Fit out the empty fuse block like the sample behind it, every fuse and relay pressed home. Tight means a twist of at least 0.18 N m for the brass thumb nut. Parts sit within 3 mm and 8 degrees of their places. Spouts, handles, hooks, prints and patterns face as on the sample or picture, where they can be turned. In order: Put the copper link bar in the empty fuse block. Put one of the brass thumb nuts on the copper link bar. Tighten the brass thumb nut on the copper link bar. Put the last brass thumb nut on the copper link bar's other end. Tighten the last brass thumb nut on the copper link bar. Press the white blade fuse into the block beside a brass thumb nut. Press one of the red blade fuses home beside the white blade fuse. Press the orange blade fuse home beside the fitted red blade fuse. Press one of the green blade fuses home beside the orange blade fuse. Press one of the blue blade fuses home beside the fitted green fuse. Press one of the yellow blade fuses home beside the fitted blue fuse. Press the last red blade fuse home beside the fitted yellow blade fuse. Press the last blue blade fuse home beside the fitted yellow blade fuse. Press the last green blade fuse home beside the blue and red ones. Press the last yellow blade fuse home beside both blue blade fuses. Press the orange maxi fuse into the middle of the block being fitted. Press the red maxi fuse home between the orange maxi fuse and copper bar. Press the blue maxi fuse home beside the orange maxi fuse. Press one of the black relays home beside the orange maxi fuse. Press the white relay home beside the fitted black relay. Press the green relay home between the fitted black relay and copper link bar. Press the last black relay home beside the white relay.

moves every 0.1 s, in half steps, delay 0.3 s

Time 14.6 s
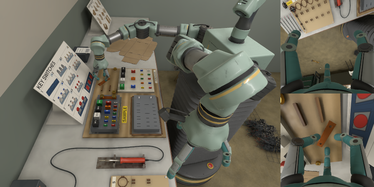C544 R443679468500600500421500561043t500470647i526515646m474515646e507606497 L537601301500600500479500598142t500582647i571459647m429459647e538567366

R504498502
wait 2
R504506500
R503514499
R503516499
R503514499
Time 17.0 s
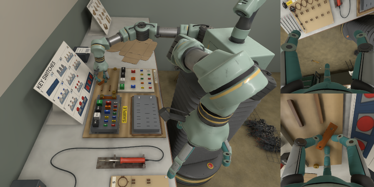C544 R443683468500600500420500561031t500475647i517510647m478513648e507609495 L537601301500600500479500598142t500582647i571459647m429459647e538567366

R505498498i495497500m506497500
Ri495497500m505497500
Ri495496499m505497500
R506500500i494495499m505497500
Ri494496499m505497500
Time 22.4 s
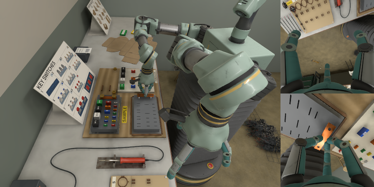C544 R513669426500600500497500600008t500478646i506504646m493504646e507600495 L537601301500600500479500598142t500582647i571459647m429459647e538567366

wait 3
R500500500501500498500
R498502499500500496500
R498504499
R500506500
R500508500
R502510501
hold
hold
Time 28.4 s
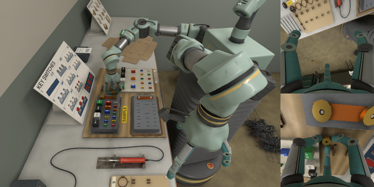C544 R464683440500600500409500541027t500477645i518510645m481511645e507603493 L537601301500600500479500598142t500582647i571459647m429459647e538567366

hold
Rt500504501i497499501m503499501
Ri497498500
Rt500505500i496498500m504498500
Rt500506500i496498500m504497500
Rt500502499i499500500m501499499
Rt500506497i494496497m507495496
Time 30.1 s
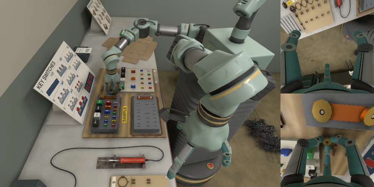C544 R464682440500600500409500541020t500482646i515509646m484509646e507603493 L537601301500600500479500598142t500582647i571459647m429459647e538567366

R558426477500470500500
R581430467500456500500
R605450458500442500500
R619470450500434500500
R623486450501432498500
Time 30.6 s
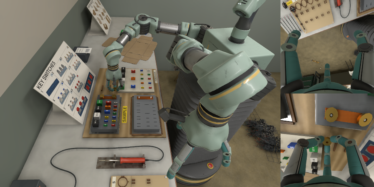C544 R472671436499600500404500527020t500482646i515509646m484509646e508594495 L537601301500600500479500598142t500582647i571459647m429459647e538567366

R616494451501434498500i486491492m516492492
R600498460501444498500
R581502467500456500500
R558506477500468500500
R537510485500480500500
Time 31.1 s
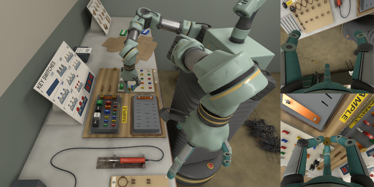C544 R494667427499600500401500483020t500482646i515509646m484509646e508589493 L537601301500600500479500598142t500582647i571459647m429459647e538567366

R520508493t500508497i491494495m511494495
R510504498499496497500
hold
Rt500509496
R504498502500500500500
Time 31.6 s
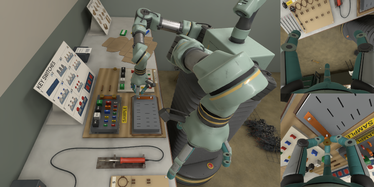C544 R504669422500600500406500465020t500482647i515509646m484510646e508589489 L537601301500600500479500598142t500582647i571459647m429459647e538567366

hold
hold
hold
hold
hold
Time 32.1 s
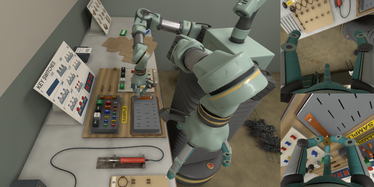C544 R504669422500600500406500465020t500482647i515509646m484510646e508590490 L537601301500600500479500598142t500582647i571459647m429459647e538567366

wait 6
R502500501
R500502500
R500506500
R502508501
R502510501
R502510501
R502510501
R502508501
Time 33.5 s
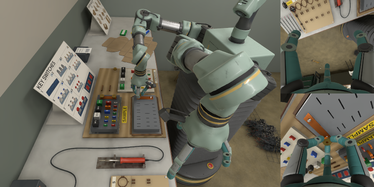C544 R504670422500600500406500465020t500482647i515509646m484510646e508591489 L537601301500600500479500598142t500582647i571459647m429459647e538567366

R502506501
Ri490495495m511493494
hold
hold
R502498501499514502500
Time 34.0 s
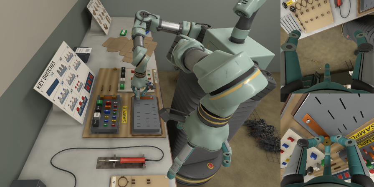C544 R504673422500600500406500465020t500482647i515509646m484510646e507592489 L537601301500600500479500598142t500582647i571459647m429459647e538567366

R502498501499534502500
R502498501500568500500i489495495
R500498500500598500500
R500498500500624500500m511492494
R499498502499638502500i490495495m511493494
R499498502499648502500t500510496i490495495m512492494
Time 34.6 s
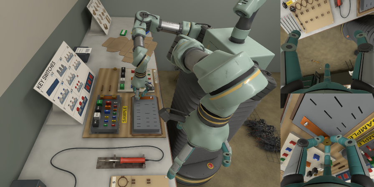C544 R504673422500600500400500497020t500482647i515509646m484510646e507594489 L537601301500600500479500598142t500582647i571459647m429459647e538567366

R501498503499650502500t500511495i488494494m514492493
R501498503500650500500t500512494i486493493m515491492
R501498503498650499500t500513494i486493492m516490491e498542510
R501498503500652500500
R501498503499652502500i486492492
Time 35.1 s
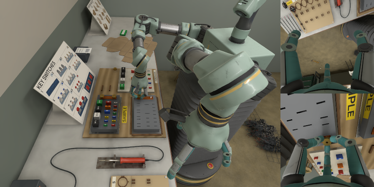C544 R504673422500600500439499579020t500482646i515509646m484510646e507599491 L537601301500600500479500598142t500582647i571459647m429459647e538567366

R501498503499650502500
R501498503499650502500
R502498501500650500500
R502498501500650500500
R502498501500650500500e503548499
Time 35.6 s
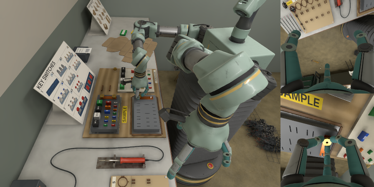C544 R504673422500600500544500590020t500482646i515509645m484510646e507607492 L537601301500600500479500598142t500582647i571459647m429459647e538567366

R502498501499650502500
R502498501499652502500
R502498501500652500500
R502498501500650500500
R502498501500650500500
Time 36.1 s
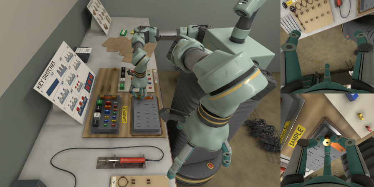C544 R504673423500600500600500501020t500483646i515509645m484510646e507617493 L537601301500600500479500598142t500582647i571459647m429459647e538567366

R502498501499650502500
R502498501499642502500
R502498501500602500500
hold
Rt500510496i487494494m513491493
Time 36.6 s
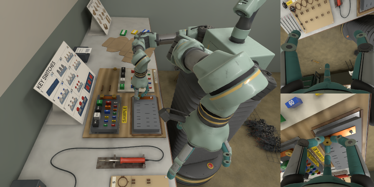C544 R504673423499600500536500407020t500483646i515509646m485510646e509626491 L537601301500600500479500598142t500582647i571459647m429459647e538567366

R502498501500504500500t500508496i489495495m510492494
hold
hold
R502498501500486500500t500504499i495497498m506496498
R502498501500466500500t500501500i500500501m501500500
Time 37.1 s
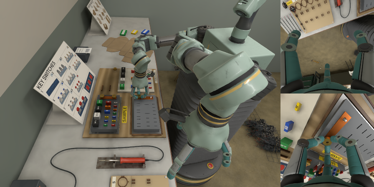C544 R504673422500600500513500401020t500482646i515509646m484510646e509628491 L537601301500600500479500598142t500582647i571459647m429459647e538567366

R501498503500432500500t500499500i501501500m499501500e494472508
R501500503500402500500t500498500i503501500m498502500
R502500501500376500500t500496499i503501499m497503499
R502498501500360500500t500497500m498502500
R502496501500352500500t500497500
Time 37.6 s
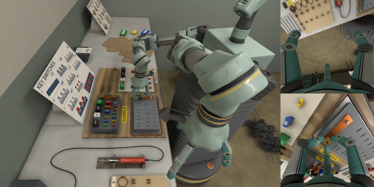C544 R504673422500600500537500407023t500481647i516511647m483510646e508624492 L537601301500600500479500598142t500582647i571459647m429459647e538567366

R502496501500350500500i502501500
R502498501500350500500i502501501m499500500
R502498501500350500500
R502498501500350500500m499500500
R502498501500350500500
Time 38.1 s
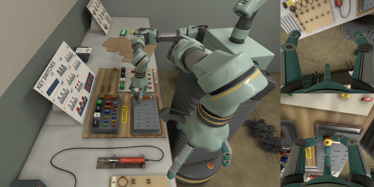C544 R504673422500600500599500485030t500477647i519512646m480512646e507614492 L537601301500600500479500598142t500582647i571459647m429459647e538567366

R502498501500350500500
R502498501500350500500
R502498501500350500500e500474496
R502498501500350500500
R502498501500350500500
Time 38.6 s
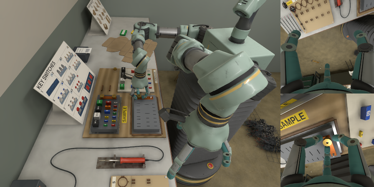C544 R504673422500600500558500582032t500476647i521512647m480512646e507605492 L537601301500600500479500598142t500582647i571459647m429459647e538567366

R501498503502350501500
R502498501502350501500
R502496501500350500500
R502498501500350500500
R501498503500348500500
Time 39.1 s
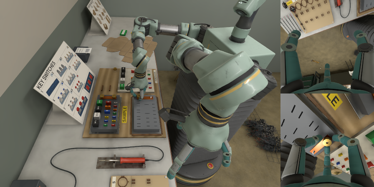C544 R504674422499600500443499582032t500476647i521512647m480512646e507598490 L537601301500600500479500598142t500582647i571459647m429459647e538567366

R502498501500348500500
R502498501501358498500
R502498501500400500500
R502498501500446500500
hold
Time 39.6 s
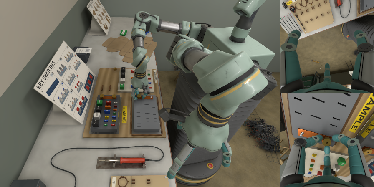C544 R504674422500600500400500497032t500476647i521512647m480512646e507591489 L537601301500600500479500598142t500582647i571459647m429459647e538567366

hold
hold
hold
R501496503500516500500t500505500i496497500m504498500
R501496503500534500500
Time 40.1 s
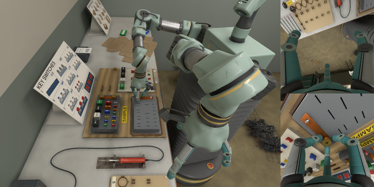C544 R504674422500600500407500464032t500476647i521512647m480512646e508590488 L537601301500600500479500598142t500582647i571459647m429459647e538567366

R503498503500568500500t500505500i496497500m504498500
R504498502500598500500t500500499i495497500m504498500
R502498501500624500500t500499500i498499500m504498500
R502498501500640500500t500504499i496498498m502498499e497536507
R502498501500648500500t500510497i490495495m508494495
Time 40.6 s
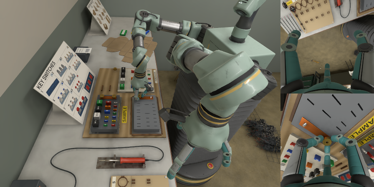C544 R504674422500600500400500505023t500480647i517509647m484510647e507592489 L537601301500600500479500598142t500582647i571459647m429459647e538567366

R502498501499650502500t500514494i485492491m514491491
R502496501499650502500t500514494i484492491m515490491
R502498501499650502500
R502496501500650500500
R502496501500650500500
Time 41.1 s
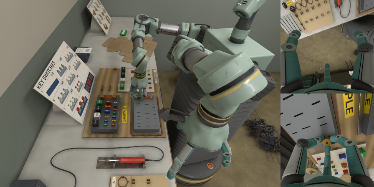C544 R504674422500600500458500591019t500482646i515508646m485510646e507599491 L537601301500600500479500598142t500582647i571459647m429459647e538567366

R502496501500652500500
R502496501499652502500
R502496501499652502500
R502496501499650502500e501546503
R500496500500650500500
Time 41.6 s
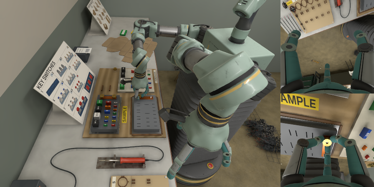C544 R504674422500600500562500578019t500482646i515509646m485510646e507606492 L537601301500600500479500598142t500582647i571459647m429459647e538567366

R500496500500650500500
R500496500500650500500
R502496501499650502500
R501496503499650502500
R501496503500652500500
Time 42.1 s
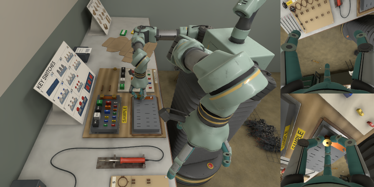C544 R504674422500600500600500490019t500483646i515509646m485511646e507615492 L537601301500600500479500598142t500582647i571459647m429459647e538567366

R502496501500652500500
R500496500500644500500
R502496501500602500500
hold
hold
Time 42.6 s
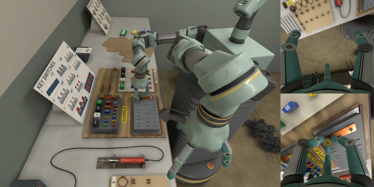C544 R504674422500600500536500407019t500483646i516509646m486511646e508624492 L537601301500600500479500598142t500582647i571459647m429459647e538567366

Rt500510495i486494493m512491493
Rt500508496i489495495m509493495
R501496503499500502500
Rt500509496
hold
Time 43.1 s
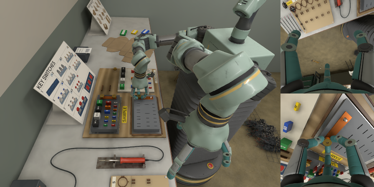C544 R504674422500600500513500401020t500482646i516509646m486511646e508626491 L537601301500600500479500598142t500582647i571459647m429459647e538567366

Rt500510495i487494493m511492493
R500496500500492500500t500505498i493497497m506496497
R500496500500478500500t500499500i500499500m500500501
R500496500500450500500t500498500i501501500m499501500
R502496501500418500500t500497500i502501500m498501500
R501498503500388500500t500497500i503501500m497502500e496472505
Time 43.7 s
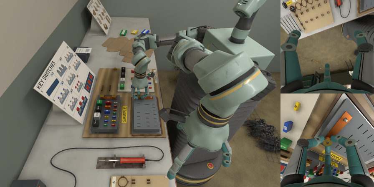C544 R504674422500600500517500402021t500482646i516510647m485511646e508625491 L537601301500600500479500598142t500582647i571459647m429459647e538567366

R504498502500366500500t500497500m497502500
R504498502500356500500
R504498502500352500500m498500500
R502498501502350501500t500499500
R502496501500350500500m498499500
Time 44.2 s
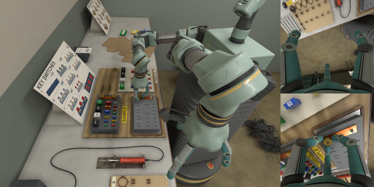C544 R504674422500600500576500435029t500478646i520511647m482513646e507619492 L537601301500600500479500598142t500582647i571459647m429459647e538567366

R502496501500350500500
R502496501500350500500
R501498503500350500500
R502498501502350501500
R502498501502350501500e500470496
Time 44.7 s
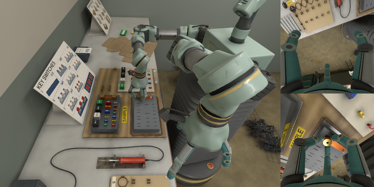C544 R504674422500600500587500549031t500476646i520511647m480512646e507609492 L537601301500600500479500598142t500582647i571459647m429459647e538567366

R502496501500350500500
R504498502501350498500
R502496501500348500500
R502498501500348500500
R502496501500350500500
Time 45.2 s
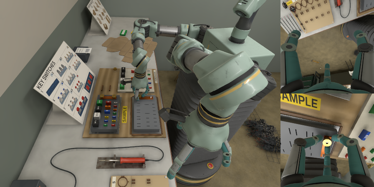C544 R504674422500600500496500600031t500476646i520511647m479512646e507601491 L537601301500600500479500598142t500582647i571459647m429459647e538567366

R502498501500350500500
R502498501500350500500
R501498503500350500500
R503498503500350500500
R502496501500376500500
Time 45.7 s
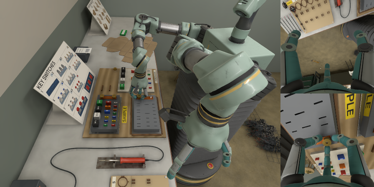C544 R504674422500600500408500540031t500476646i520511647m479512646e507594490 L537601301500600500479500598142t500582647i571459647m429459647e538567366

R502496501500422500500
hold
hold
hold
hold
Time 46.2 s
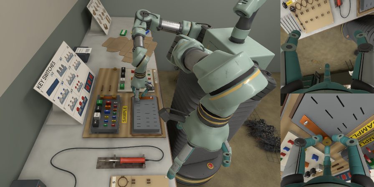C544 R504674422500600500406500465031t500476646i520511647m479512646e508590489 L537601301500600500479500598142t500582647i571459647m429459647e538567366

R504498502500516500500t500504500i495497499m503498500
R504498502500534500500t500505500m504498500
R504498502500568500500t500505500i495497500m504498500
R502498501500598500500t500505500i500501500m504497500
R501498503500624500500t500499500i500501500m504497500
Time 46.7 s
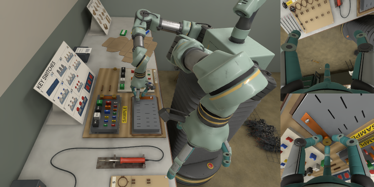C544 R504674422500600500405500468027t500478647i518510647m481511646e508590489 L537601301500600500479500598142t500582647i571459647m429459647e538567366

R499498502500640500500t500503499i495498498m503498499e496534505
R502498501500648500500t500507496i489494495m507496496
R502498501500650500500t500510496i488493495m508495495
R502498501499650502500t500511495i488492494m509493494
R502498501499650502500t500512495i487492493m511491494
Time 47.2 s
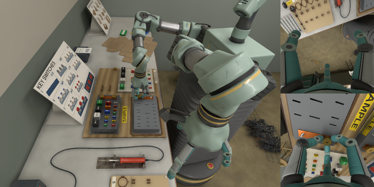C544 R504674423500600500416500555022t500480647i516509647m485510647e507595490 L537601301500600500479500598142t500582647i571459647m429459647e538567366

R502498501499650502500t500513494i486491492m512490493
R502496501500650500500t500514494i485490492m514489492
R502496501500652500500
R502496501500652500500
R502496501499652502500e501544503 Le499502497
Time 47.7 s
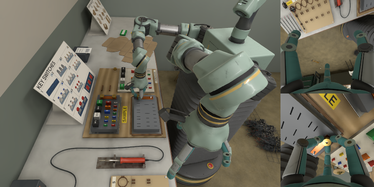C544 R504674423500600500511500599020t500481646i515508646m485510646e507602492 L537601301500600500479500598142t500582647i571459647m429459647e538567366

R500498500499650502500
R500496500499650502500i486490491m513488491
R500496500500650500500
R500496500500652500500
R500498500500652500500
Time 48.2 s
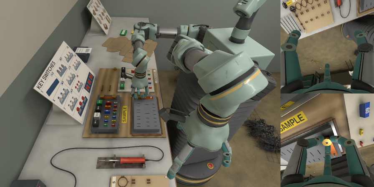C544 R504674423500600500594500534020t500482646i515508647m485511646e507611492 L537601301500600500479500598142t500582647i571459647m429459647e538567366

R499496502499650502500
R499496502499650502500
R499496502499650502500i484490491m512487492
R501496503500644500500
R501496503500602500500
